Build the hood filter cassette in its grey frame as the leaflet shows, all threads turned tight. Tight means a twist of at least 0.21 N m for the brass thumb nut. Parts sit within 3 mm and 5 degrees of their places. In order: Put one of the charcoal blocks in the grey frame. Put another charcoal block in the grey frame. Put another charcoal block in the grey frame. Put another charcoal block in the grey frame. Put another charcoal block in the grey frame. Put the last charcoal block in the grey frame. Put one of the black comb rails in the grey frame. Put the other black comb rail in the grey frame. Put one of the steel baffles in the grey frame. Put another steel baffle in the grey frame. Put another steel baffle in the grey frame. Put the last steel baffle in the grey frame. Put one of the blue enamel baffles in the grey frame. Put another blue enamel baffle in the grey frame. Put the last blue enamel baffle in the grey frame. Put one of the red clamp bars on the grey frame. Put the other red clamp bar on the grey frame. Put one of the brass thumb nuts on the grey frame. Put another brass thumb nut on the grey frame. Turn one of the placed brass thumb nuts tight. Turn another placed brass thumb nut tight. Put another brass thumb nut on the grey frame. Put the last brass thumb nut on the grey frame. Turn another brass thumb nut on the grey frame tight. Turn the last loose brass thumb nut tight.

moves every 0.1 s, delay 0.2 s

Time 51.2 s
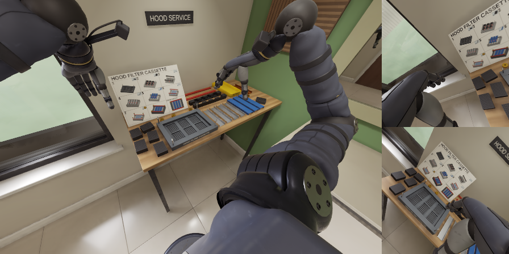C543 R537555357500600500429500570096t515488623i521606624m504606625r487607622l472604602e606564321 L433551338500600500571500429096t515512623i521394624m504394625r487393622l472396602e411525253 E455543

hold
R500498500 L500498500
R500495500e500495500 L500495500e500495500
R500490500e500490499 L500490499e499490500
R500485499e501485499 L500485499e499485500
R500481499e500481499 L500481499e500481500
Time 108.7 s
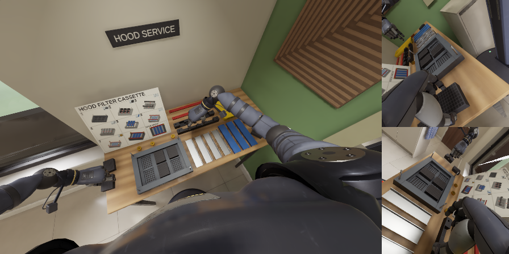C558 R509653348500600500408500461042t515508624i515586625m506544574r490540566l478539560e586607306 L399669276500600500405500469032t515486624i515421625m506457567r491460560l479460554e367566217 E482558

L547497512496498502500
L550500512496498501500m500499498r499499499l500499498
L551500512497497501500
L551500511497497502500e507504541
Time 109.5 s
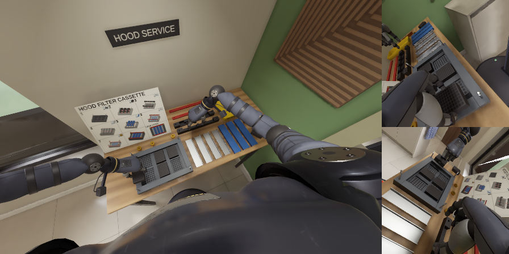C558 R509653348500600500408500461042t515508624i515586625m506544574r490540566l478539560e586607306 L438666285495599490408492463032t515486624i515421625m506455563r490459557l478458551e369567240 E482558

L510507502
L503506501
L500504500
hold
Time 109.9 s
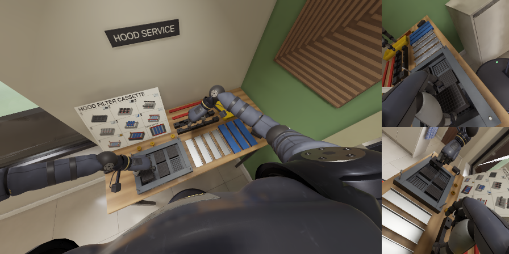C558 R509653348500600500408500461042t515508624i515586625m506544574r490540566l478539560e586607306 L446669287494599488408490462033t515486624i515421625m506455562r490457556l478458551e373572249 E482558

L500501500
hold
hold
L500505499
L500511499499500500500
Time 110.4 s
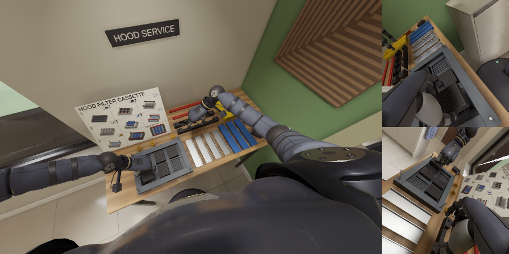C558 R509653348500600500408500461042t515508624i515586625m506544574r490540566l478539560e586607306 L446670287494599489408490462033t515486624i515421625m506455562r490457556l478458551e373572249 E482558

L500513500
L500513500
L500511500
L500508500
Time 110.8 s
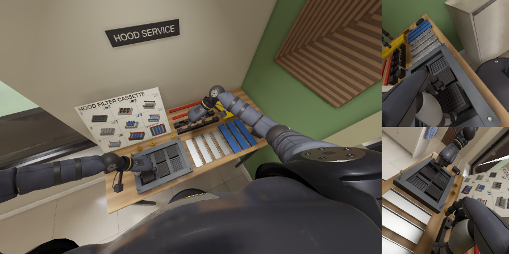C558 R509653348500600500408500461042t515508624i515586625m506544574r490540566l478539560e586607306 L446673287494599488408490462033t515486624i515421625m506455562r490457556l478458551e375574250 E482558

L500504501e502499505
L501502502e502499505
L500502501503500499500
L499503499505500498500
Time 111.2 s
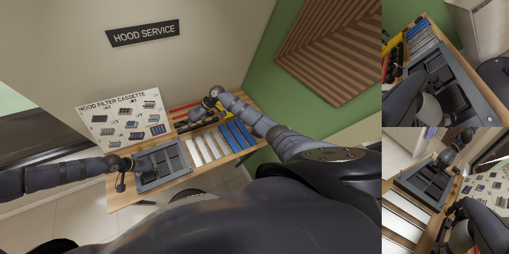C558 R509653348500600500408500461042t515508624i515586625m506544574r490540566l478539560e586607306 L446677287494599488408490462033t515486624i515421625m506455562r490457556l478458551e376576252 E482558

L499502497506500497500
L499503497506500497500
L499504497505500497500
L499503498504500498500
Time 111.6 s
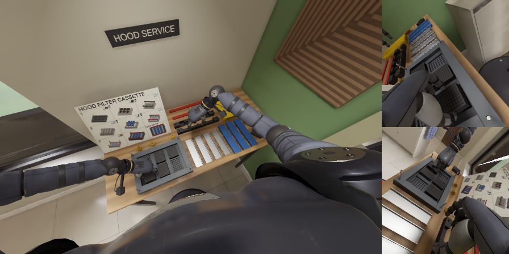C558 R509653347500600500408500461042t515508624i515586625m506544574r490540566l478539560e586607306 L446678287497600494408494461033t515486624i515421625m506455562r490457556l478458551e375577249 E482558

L499502499502500499500
hold
hold
hold
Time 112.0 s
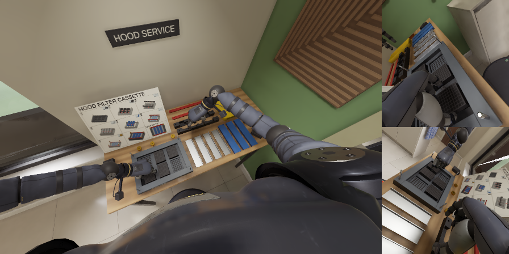C558 R509653348500600500408500461042t515508624i515586625m506544574r490540566l478539560e586607306 L446680286500600500408500461033t515486624i515421625m506455562r490457556l478458551e374578246 E482558

Lt501492499i501507499
Lt500501500i500501500
Lt500502500i500499500
Lt500503500i500498500
Lt500503500i500496500
Lt500503500
Lm500500501r500501501l500500501
L500496500
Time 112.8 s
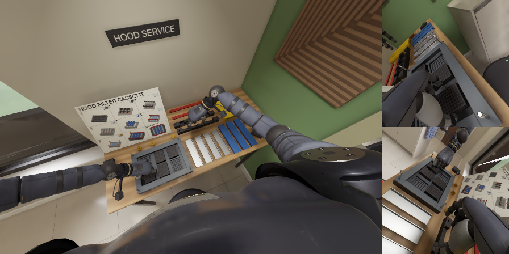C558 R509653348500600500408500461042t515508624i515586625m506544574r490540566l478539560e586607306 L446680286500600500408500461037t515489624i515418625m506455562r490457556l478458551e374578247 E482558

L499491500t500503500r500500501
L495487501500499500500t500502500
L490485502t500502500i500498500m500501503r500500502l500501501
L478488504m500501506r500502504e492487488
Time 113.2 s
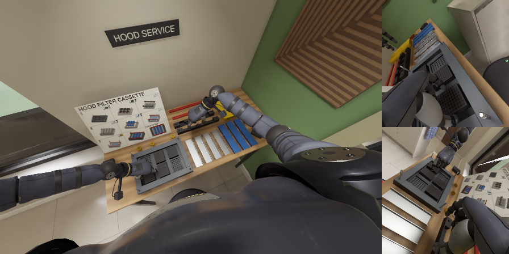C558 R509653347500600500408500461042t515508624i515586625m506544574r490540566l478539560e586607306 L446679286500600500408500461040t515490624i515416625m506455563r490458557l478458552e374577246 E482558

L467493507m500502507r500501504l501502504e492492481
L457497509m500500506r500500504l501501503
L450500511500499500500m500500505r500500504l501501505
L447501511r500500502
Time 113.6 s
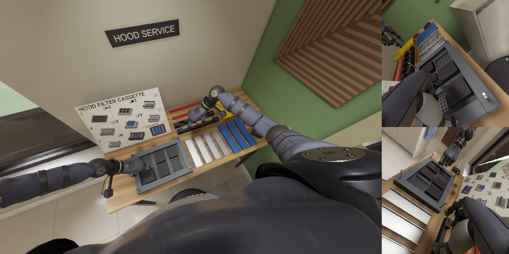C558 R509653348500600500408500461042t515508624i515586625m506544574r490540566l478539560e586607306 L436673288500600500408500460042t515492624i515414625m506456569r490459560l478460553e370572240 E482558

L448501511r500500502l500500504
L448501512500499500500m500500501r500500502l500500502
L448502512e500502498
L450502511r500501501e501502503
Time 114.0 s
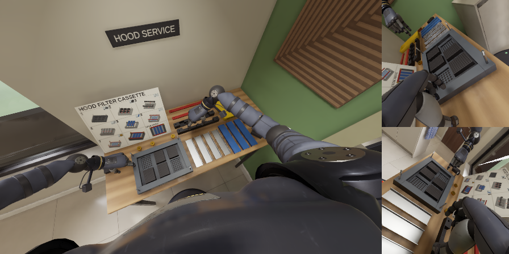C558 R509653348500600500408500461042t515508624i515586625m506544574r490540566l478539560e586607306 L414673293500600500409500459042t515493624i515414625m506456574r490459564l479461558e369573231 E482558

L454501511e502504506
L466501508500499500500e502504506
L479500505
L491500502
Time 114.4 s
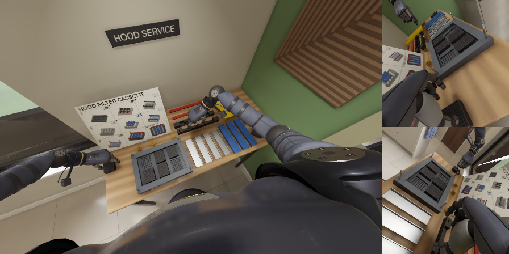C558 R509653348500600500408500461042t515508624i515586625m506544574r490540566l478539560e586607306 L392674298500600500409500459042t515493624i515414625m506456574r490459566l479461559e369574232 E482558

hold
L500500500
hold
hold
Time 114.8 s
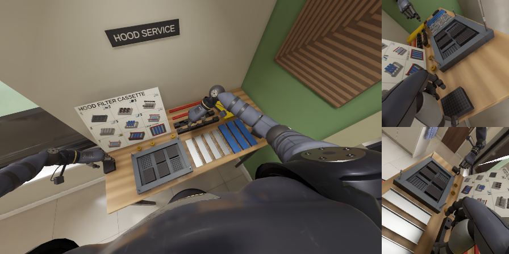C558 R509653348500600500408500461042t515508624i515586625m506544574r490540566l478539560e586607306 L386674299501600500409500458042t515493624i515414625m506456574r490460566l479461559e370575233 E482558

L500503500
L500507500
L500513499
L501516499
L501513500
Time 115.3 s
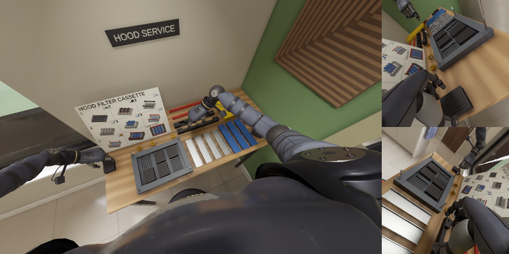C558 R509653348500600500408500461042t515508624i515586625m506544574r490540566l478539560e586607306 L386675299500600500409500458042t515493624i515414625m506456574r490460566l479461559e370576233 E482558

L500508500501501501500t500496500i500504500
Lt500495500i500505500
Li500505500
L500500500t500496500i500505500
